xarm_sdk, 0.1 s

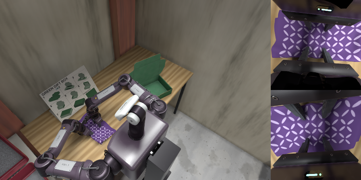R 489 -51 796, 0 0 -100, 100 2 0, 46. L 488 33 798, 1 -38 -92, -100 -3 0, 46. Base. Camera -177 302 2073, 40 -50 -77, -77 -64 1
right.set_servo_cartesian([489.5, -51.1, 795.7, -180.0, 0.1, 91.3])
right.set_gripper_position(358)
left.set_servo_cartesian([488.1, 33.0, 798.0, 179.9, -22.4, -88.1])
left.set_gripper_position(356)
base.move(0.0, 0.0, 0.0)

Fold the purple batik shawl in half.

right.set_servo_cartesian([489.0, -50.6, 792.2, -179.7, -0.3, 91.3])
right.set_gripper_position(335)
left.set_servo_cartesian([488.1, 32.6, 794.5, 179.6, -21.9, -88.0])
left.set_gripper_position(333)
